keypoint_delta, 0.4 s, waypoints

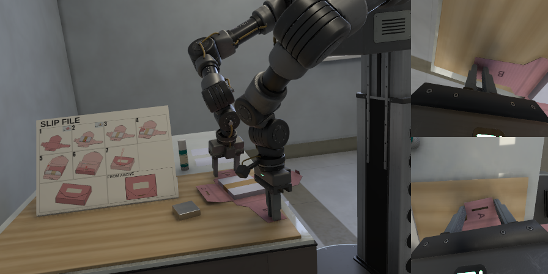R 29 407 1183, -9 96 28, 96 0 28, 64. L 131 409 829, 0 100 0, -28 0 96, 13. Base. Camera 432, -2 23 97, 99 10 0

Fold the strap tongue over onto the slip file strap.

R500493500482499495518499505 L504481497494499499488500507 B500500500
